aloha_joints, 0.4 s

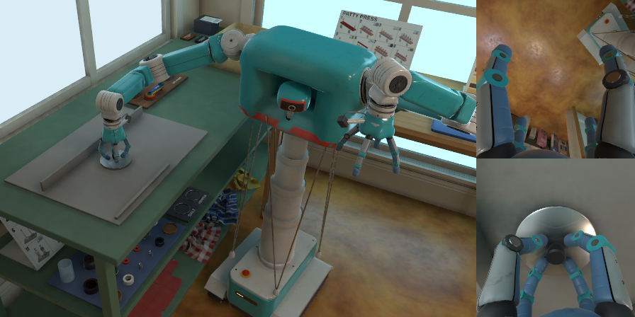R joints 39 58 -33 80 67 -92 -37, 490 -456 32, 0 0 -100, 57 82 0, 33, tips 0 -23 123, 23 0 123, 0 23 123, -23 0 123. L joints 88 80 -53 97 -72 113 -47, 422 370 366, 1 0 -100, 1 -100 0, 126, tips 0 73 123, 73 0 123, 0 -73 123, -73 0 123. Torso joints 476. Base. Camera 1371 576 987, -70 -42 -58, -56 83 7
[1.535, 1.393, -0.930, 1.702, -1.254, 1.968, -0.815, 1.00, 0.000, 0.073, 0.123, 0.073, 0.000, 0.123, 0.000, -0.073, 0.123, -0.073, 0.000, 0.123, 0.679, 1.021, -0.567, 1.389, 1.173, -1.612, -0.646, 0.26, 0.000, -0.023, 0.123, 0.023, 0.000, 0.123, 0.000, 0.023, 0.123, -0.023, 0.000, 0.123, 0.476, 0.000, 0.000, 0.000]

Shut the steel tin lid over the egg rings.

[1.535, 1.393, -0.930, 1.701, -1.254, 1.969, -0.815, 1.00, 0.000, 0.073, 0.123, 0.073, 0.000, 0.123, 0.000, -0.073, 0.123, -0.073, 0.000, 0.123, 0.679, 1.021, -0.567, 1.389, 1.173, -1.613, -0.647, 0.05, 0.000, -0.015, 0.123, 0.014, 0.000, 0.123, 0.000, 0.014, 0.123, -0.014, 0.000, 0.123, 0.476, 0.000, 0.000, 0.000]
